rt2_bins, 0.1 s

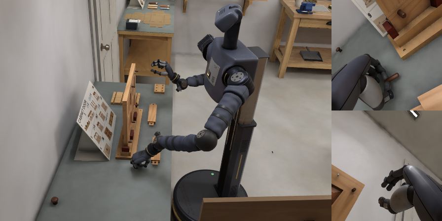R 365 -351 328, 96 -26 5, -4 2 100, 22, tips 15 29 124, 24 65 125, 6 65 125, -10 40 66, -22 39 60. L 538 166 7, 0 0 -100, -96 27 0, 0, tips 18 -35 106, 19 -56 107, 7 -45 64, -10 -41 58, -22 -41 52. Base. Camera 759 1440 1268, -22 -80 -56, -97 23 5

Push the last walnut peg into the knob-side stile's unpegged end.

0 128 128 128 128 128 128 197 128 128 128 128 128 128 128 128 128 128 128 128 128 128 128 127 127 137 126 132 133 255 128 128 128 128 128 128 128 128 128 128 128 128 128 128 128 128 128 128
